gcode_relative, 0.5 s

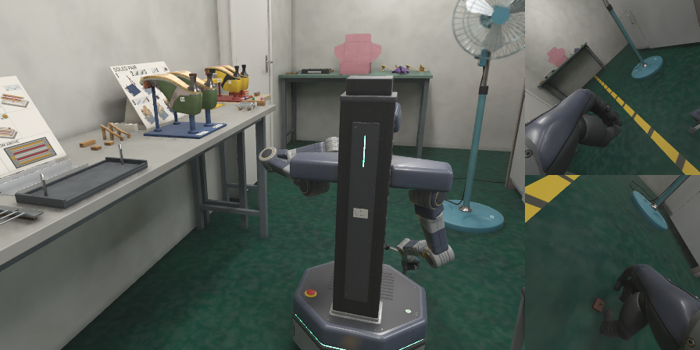R 519 -188 49, 0 0 -100, 96 -28 0, 21, tips 17 22 107, 17 72 107, 6 44 74, -10 40 66, -21 39 60. L 395 96 609, 29 -10 -95, -91 27 -31, 0, tips 15 -41 123, 24 -50 125, 6 -49 125, -10 -41 60, -22 -40 55. Base. Camera -1382 -100 1203, 89 32 -32, 33 -94 -3

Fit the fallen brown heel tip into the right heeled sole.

T1 G91 G1 X0.4 Y0.7 Z-3.5 A-0.1 B0.2 C17.4 S20.4
